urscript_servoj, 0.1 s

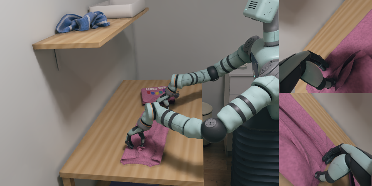R joints 50 35 -43 95 54 -94 82, 564 -130 21, -6 0 -100, 100 0 -6, 32, tips 13 17 104, 18 62 105, 4 61 105. L joints 55 43 -43 79 61 -77 63, 634 229 27, -6 0 -100, -100 -1 6, 31, tips 13 -18 104, 18 -61 105, 4 -61 105. Torso joints 217. Base. Camera 335 1299 739, 22 -90 -38, -97 -21 -8
servoj([0.8693, 0.6046, -0.7557, 1.6614, 0.9457, -1.6442, 1.4277]) # right
rq_move(154) # right
set_thumb([0.013, 0.017, 0.104]) # right
set_index([0.018, 0.062, 0.105]) # right
set_middle([0.004, 0.061, 0.105]) # right
servoj([0.9667, 0.7512, -0.7569, 1.3713, 1.0594, -1.3359, 1.0946]) # left
rq_move(158) # left
set_thumb([0.013, -0.018, 0.104]) # left
set_index([0.018, -0.061, 0.105]) # left
set_middle([0.004, -0.061, 0.105]) # left
set_torso([0.217])
set_base([0.000, 0.000, 0.0000])

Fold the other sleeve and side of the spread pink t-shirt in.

servoj([0.8498, 0.6127, -0.7616, 1.6882, 0.8764, -1.6068, 1.4351]) # right
rq_move(155) # right
servoj([0.9404, 0.7644, -0.7505, 1.4077, 0.9991, -1.2819, 1.0995]) # left
set_index([0.017, -0.062, 0.106]) # left
set_base([0.000, 0.000, 0.0001])
